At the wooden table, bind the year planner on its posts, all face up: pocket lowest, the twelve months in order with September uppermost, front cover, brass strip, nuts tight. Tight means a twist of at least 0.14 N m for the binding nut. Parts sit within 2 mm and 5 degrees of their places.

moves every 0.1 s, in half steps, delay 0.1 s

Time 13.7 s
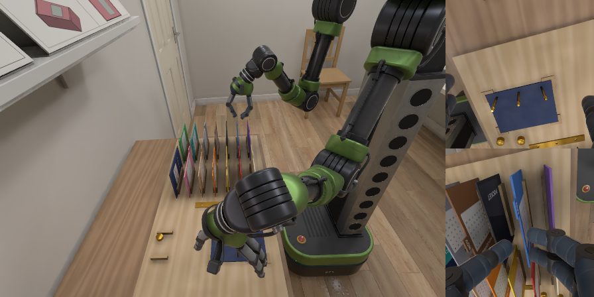C538 R505613458488598484599511491014t500484645i512516646m488516646e586619497 L493618312500600502406500534126t500575645i512426647m488426647e564603358

R451518533461486475500t500503499i500497499m500497499
R455516537461488479500t500509497i500492498m500492498
R460512542463488485500t500501500i500499500m500499500
R467508541467490489500t500504499i500497499m500497499
R474508536472492494500t500493503i500504502m500504502
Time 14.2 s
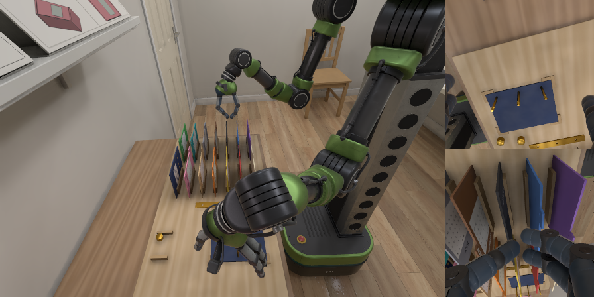C538 R496617464507591458600493501002t500491643i512510645m488510645e577618501 L493618313500600502406500534126t500575645i512426647m488426647e564603358

R483514527481494497500
R490520519488496498500t500495502
R496524512
R498524508496500500500
R500526504
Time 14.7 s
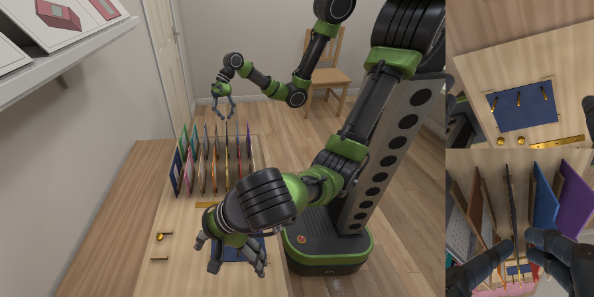C538 R492621468511585448599490506011t500485645i512513647m488513647e577618505 L493618312500600502406500534126t500575645i512426647m488426647e564603358

R501526503
R501526503
R501526503
R501526503
R504526502
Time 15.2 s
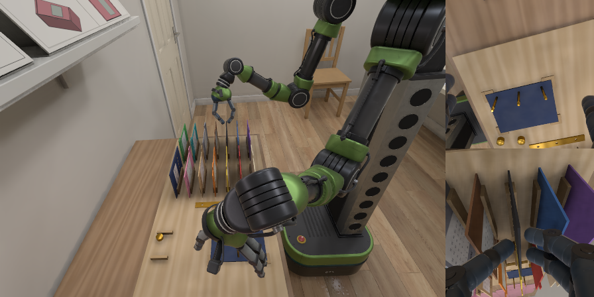C538 R492627469511584447599490505011t500485645i512513647m488513647e580619506 L493618313500600502406500534126t500575645i512426647m488426647e564603358

R504524502
R502522501
R502518501
R502514501
hold
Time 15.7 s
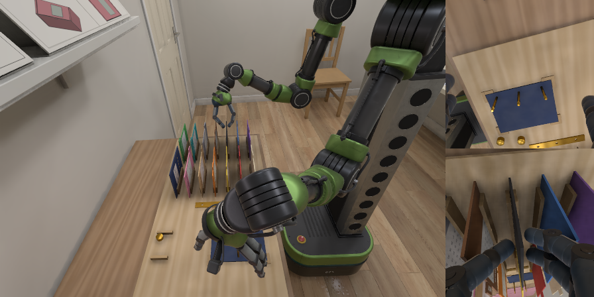C538 R492632468511584447599490505011t500485645i512513647m488513647e582619506 L493618313500600502406500534126t500575645i512426647m488426647e564603358

hold
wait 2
Rt500505500i500495500m500495500
hold
Rt500505500i500495500m500495500
Rt500505500i500495500m500495500
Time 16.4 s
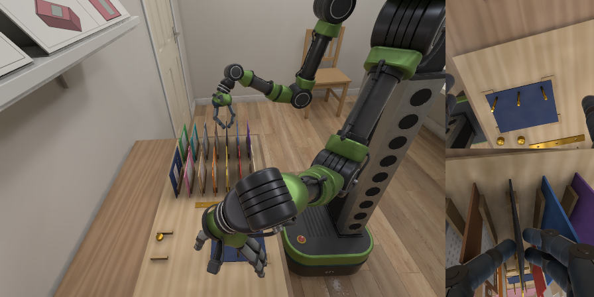C538 R492632468511584447599490505004t500489645i512510647m488510647e582619506 L493618313500600502406500534126t500575645i512426647m488426647e564603358

R501488503t500505500i500495500m500495500
R501468503t500507496i500494497m500494497
R501442503498500499500t500514492i500489494m500489494
R501416503496502498500t500520488i500485491m500484491
R503390504494506494500t500519489m500485492
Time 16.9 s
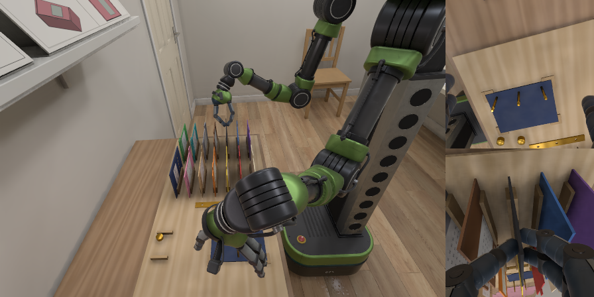C538 R492628469511584447599490505000t500492645i512507646m488507647e580619506 L493618313500600502406500534126t500575645i512426647m488426647e564603358

R503364504491510491500i500485493m500484492
R504346502488512489500t500518490
R503336499484514487500
R509348475480520483500
R519374438475528475500
